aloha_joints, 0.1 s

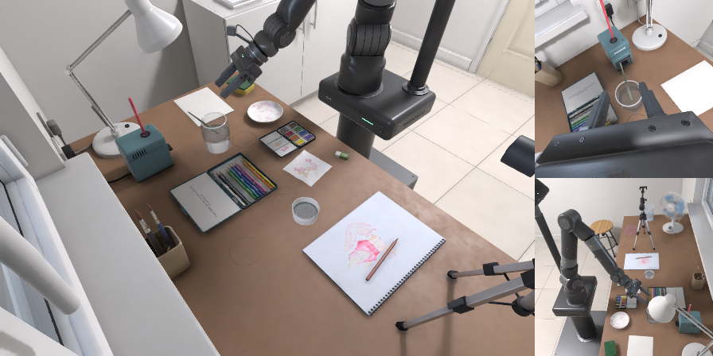R joints -49 12 -62 141 -2 -19 15, 545 -113 212, 75 -27 -61, -34 -94 0, 53. Camera 962 636 754, -40 -53 -74, -78 63 -3
[-0.860, 0.216, -1.085, 2.466, -0.039, -0.332, 0.269, 0.48]

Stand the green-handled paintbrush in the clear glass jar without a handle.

[-0.887, 0.209, -1.107, 2.470, -0.019, -0.329, 0.249, 0.55]
